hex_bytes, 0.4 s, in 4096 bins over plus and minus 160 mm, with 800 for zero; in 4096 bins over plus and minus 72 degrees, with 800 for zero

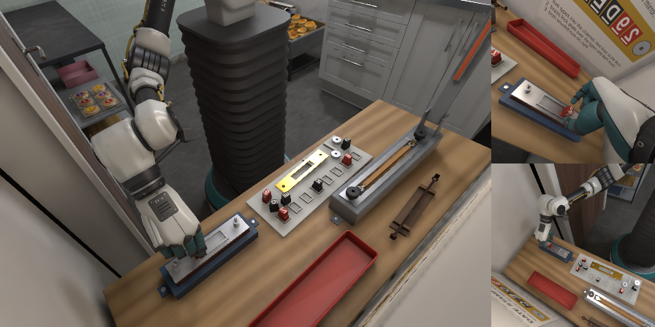R -135 471 235, 5 100 -5, 63 -7 -77, 17, tips 15 24 124, 15 70 125, 7 43 71, -10 41 63, -21 40 57. Base. Camera 551, -6 73 68, 100 8 0

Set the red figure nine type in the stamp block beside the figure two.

BD97C974F82B8054BFD338008008008008008008017FE80C8017FB80E7FB7FE80E800800800
